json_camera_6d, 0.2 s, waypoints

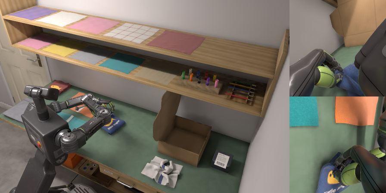R -366 189 2003, 51 86 8, -2 -8 100, 2, tips 15 40 123, 21 58 125, 4 57 125, -13 52 121, -28 54 110. L -282 128 2084, 52 85 8, -85 49 20, 0, tips 16 -43 123, 21 -56 125, 4 -56 125, -13 -51 122, -28 -53 110. Base. Camera 1384, 0 -82 -58
{"right": {"position": [-0.366, 0.189, 2.003], "rotation": [-0.860, 0.509, 0.019, -0.024, -0.078, 0.997], "gripper": 0.002, "thumb": [0.015, 0.040, 0.123], "index": [0.021, 0.058, 0.125], "middle": [0.004, 0.057, 0.125], "ring": [-0.013, 0.052, 0.121], "little": [-0.028, 0.054, 0.110]}, "left": {"position": [-0.282, 0.128, 2.084], "rotation": [-0.131, 0.165, -0.978, -0.847, 0.494, 0.197], "gripper": 0.000, "thumb": [0.016, -0.043, 0.123], "index": [0.021, -0.056, 0.125], "middle": [0.004, -0.056, 0.125], "ring": [-0.013, -0.051, 0.122], "little": [-0.028, -0.053, 0.110]}, "base": [0.000, 0.000, 0.000]}

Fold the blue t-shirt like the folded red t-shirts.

{"right": {"position": [-0.371, 0.195, 2.012], "rotation": [-0.835, 0.550, 0.024, 0.001, -0.041, 0.999], "gripper": 0.000, "thumb": [0.016, 0.051, 0.118], "index": [0.021, 0.049, 0.122], "middle": [0.004, 0.053, 0.123], "ring": [-0.013, 0.052, 0.121], "little": [-0.028, 0.054, 0.110]}, "left": {"position": [-0.286, 0.136, 2.095], "rotation": [-0.147, 0.132, -0.980, -0.822, 0.535, 0.196], "gripper": 0.000, "thumb": [0.017, -0.054, 0.118], "index": [0.020, -0.048, 0.122], "middle": [0.004, -0.052, 0.123], "ring": [-0.013, -0.051, 0.122], "little": [-0.028, -0.053, 0.110]}, "base": [0.000, 0.000, 0.000]}
